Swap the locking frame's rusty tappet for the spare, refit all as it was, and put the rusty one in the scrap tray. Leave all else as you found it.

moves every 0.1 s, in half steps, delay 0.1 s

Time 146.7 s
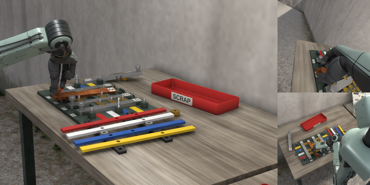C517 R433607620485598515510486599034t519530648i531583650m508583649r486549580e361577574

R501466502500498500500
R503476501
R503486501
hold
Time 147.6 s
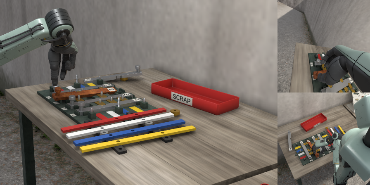C517 R434601621485598515509486599036t519529648i531584650m508583649r486549580e363576574

Re493476498
Re491472499
Re491468499
R500502500e491464499
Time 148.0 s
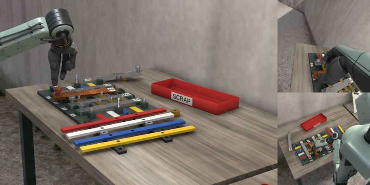C517 R434601621485598515509486599036t519529648i531584650m508583649r486549580e362570574

Re491462499
R500500500e493460498
Re494462500
Re496466500
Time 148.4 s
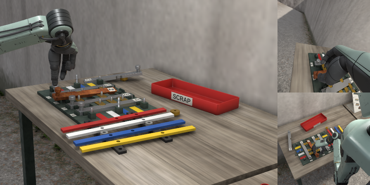C517 R434601621485598515509486599036t519529648i531584650m508583649r486549580e360561574

Re496470500
R500498500e497476499
Re498484501
hold
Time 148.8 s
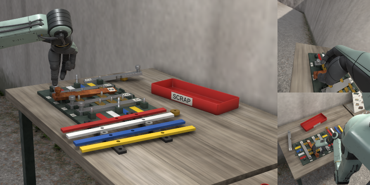C517 R433601621485598515509486599036t519529648i531584650m508583649r486549580e359556574

hold
hold
hold
R506496504502494499500
R514496509504488499500
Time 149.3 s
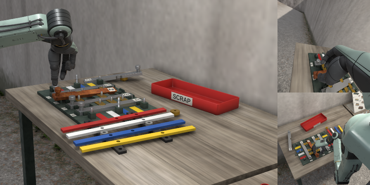C517 R434601621485598515507486599036t519529648i531584650m508583649r486549580e360556574

R528506517506480498500
R537514524506472498500
R543518528507466497500
R544518530507466497500
